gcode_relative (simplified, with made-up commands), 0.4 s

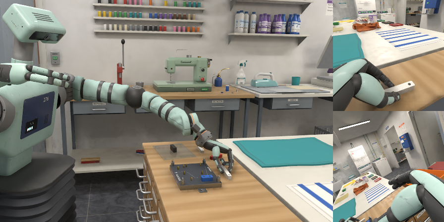R 350 -309 331, 54 78 -30, 84 -54 10, 81, tips 13 -10 103, 18 89 104, 3 90 105. L 754 17 13, 19 -64 -74, -96 -27 -1, 3, tips 13 -28 105, 13 -50 105, 5 -37 62. Base. Camera 687 -917 411, -14 97 -22, 99 14 2

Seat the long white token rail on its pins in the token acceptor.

T2 G91 G1 X-0.2 Y-0.2 Z13.0 A0.0 B0.0 C0.0 S0.0
